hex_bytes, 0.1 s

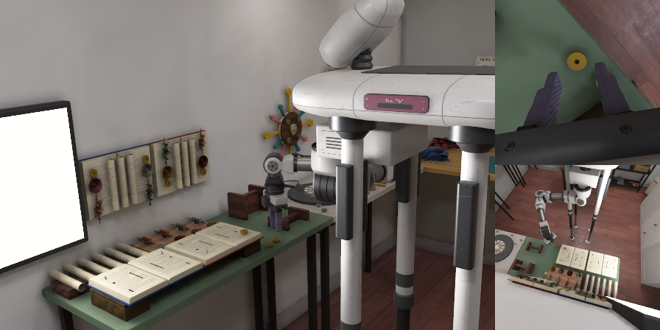R 67 660 1710, 0 100 0, 33 0 -94, 38. Base. Camera 723, -1 25 97, 100 5 0

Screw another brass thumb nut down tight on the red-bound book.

8007FA878800800800A87800800800
